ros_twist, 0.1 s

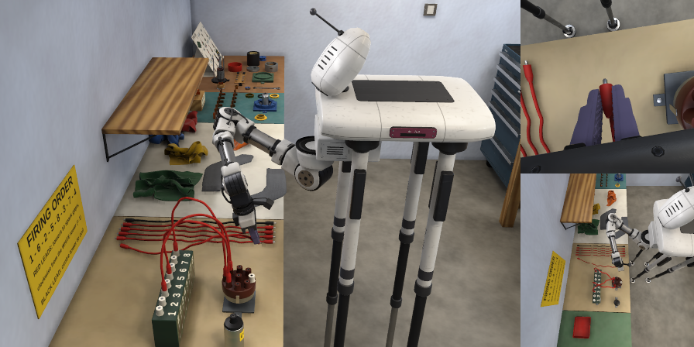R 429 190 148, -28 -7 -96, -10 99 -4, 12. Base. Camera 344 1630 1202, 4 -87 -49, -100 -5 0

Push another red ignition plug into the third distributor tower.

twist: {linear: {x: -0.024, y: 0.173, z: 0.050}, angular: {x: 0.14, y: -0.89, z: 0.00}}
gripper: {position: 0.000}
cmd_vel: {linear: {x: 0.000, y: 0.000}, angular: {z: 0.00}}
